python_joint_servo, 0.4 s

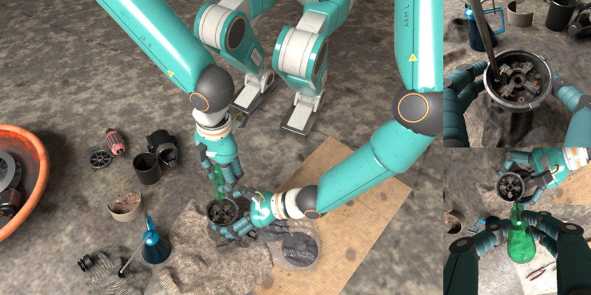R joints 139 17 -120 80 96 -48 11, 518 94 267, 2 2 -100, 15 99 2, 13, tips 0 -15 145, 12 12 145, -12 18 146. L joints 79 45 -99 61 -132 -31 -86, 499 87 80, 31 -80 -51, -94 -35 -2, 72, tips 0 46 145, 12 -43 146, -12 -43 146. Torso joints 19. Camera 828 325 846, -51 -36 -78, -54 84 -4
right.servo_j([2.418, 0.294, -2.100, 1.405, 1.672, -0.831, 0.188])
right.gripper.move(0.013)
right.move_thumb(0.000, -0.015, 0.145)
right.move_index(0.012, 0.012, 0.145)
right.move_middle(-0.012, 0.018, 0.146)
left.servo_j([1.376, 0.791, -1.725, 1.065, -2.308, -0.550, -1.508])
left.gripper.move(0.072)
left.move_thumb(0.000, 0.046, 0.145)
left.move_index(0.012, -0.043, 0.146)
left.move_middle(-0.012, -0.043, 0.146)
torso.move(0.019)

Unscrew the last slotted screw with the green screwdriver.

right.servo_j([2.384, 0.319, -2.058, 1.395, 1.662, -0.861, -0.709])
right.gripper.move(0.000)
right.move_thumb(0.000, 0.013, 0.130)
right.move_index(0.012, -0.007, 0.136)
right.move_middle(-0.012, -0.010, 0.133)
left.servo_j([1.445, 0.772, -1.839, 0.997, -2.395, -0.637, -1.398])
left.gripper.move(0.058)
left.move_thumb(0.000, 0.012, 0.138)
left.move_index(0.012, -0.014, 0.142)
left.move_middle(-0.012, -0.015, 0.141)
torso.move(0.018)
